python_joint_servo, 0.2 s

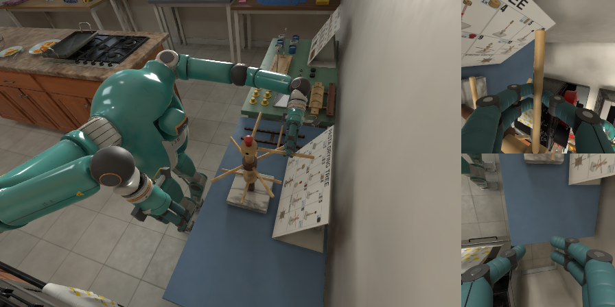R joints 133 108 -102 116 109 -92 33, 368 -401 380, 18 1 -98, 98 0 18, 34, tips 0 -26 146, 12 25 146, -12 25 147. L joints 85 29 -44 50 -64 69 -61, 615 -56 322, 1 -87 -49, 0 -49 87, 7, tips 0 12 146, 12 -12 146, -12 -12 147. Torso joints 478. Base. Camera 624 -547 902, -27 58 -77, 95 30 -10
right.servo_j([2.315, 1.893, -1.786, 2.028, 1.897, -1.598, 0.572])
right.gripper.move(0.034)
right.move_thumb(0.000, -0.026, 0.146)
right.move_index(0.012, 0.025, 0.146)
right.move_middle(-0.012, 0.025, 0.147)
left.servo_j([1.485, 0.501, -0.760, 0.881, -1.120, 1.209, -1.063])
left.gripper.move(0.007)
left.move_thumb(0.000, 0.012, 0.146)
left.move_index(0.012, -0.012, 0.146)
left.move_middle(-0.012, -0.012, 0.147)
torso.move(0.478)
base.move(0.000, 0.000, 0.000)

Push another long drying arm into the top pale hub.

right.gripper.move(0.033)
right.move_index(0.012, 0.024, 0.146)
right.move_middle(-0.012, 0.024, 0.147)
left.servo_j([1.476, 0.511, -0.762, 0.910, -1.123, 1.201, -1.048])
left.gripper.move(0.000)
left.move_thumb(0.000, 0.001, 0.141)
left.move_index(0.012, -0.004, 0.143)
left.move_middle(-0.012, -0.002, 0.143)
